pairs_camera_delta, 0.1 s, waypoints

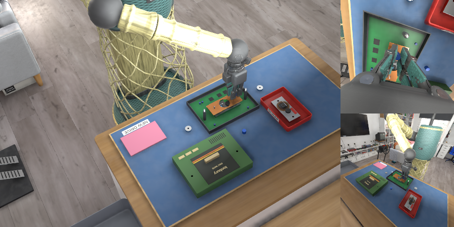R 257 -85 1740, 9 61 79, 48 67 -57, 11. Camera 1429, -9 -61 -79

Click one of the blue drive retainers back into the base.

position x=+1 y=+6 z=+6 rotation rx=-0.2 ry=-0.5 rz=-0.5 grip=-4
